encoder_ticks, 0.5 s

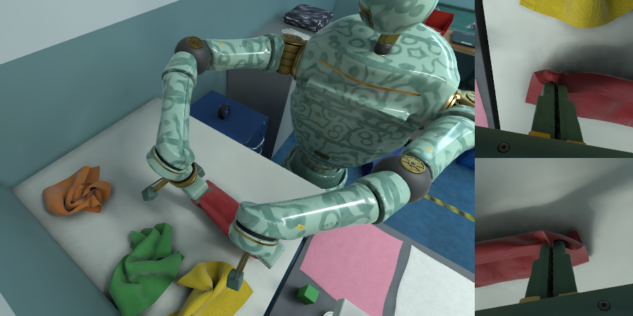R joints 119 34 -114 76 143 -100 75, 594 -236 855, -16 2 -99, -12 -99 0, 2. L joints 107 -13 -95 29 140 -117 75, 617 -24 859, -15 1 -99, -12 -99 1, 2. Torso joints 190. Base. Camera 773 7 1405, -51 -32 -79, -57 82 4
3402,2430,748,2909,3673,906,2898,2,3263,1903,968,2381,3641,713,2897,2,190,0,0,2048

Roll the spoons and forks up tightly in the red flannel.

3378,2429,757,2898,3618,951,2874,3,3242,1869,973,2308,3578,757,2834,3,190,0,0,2048
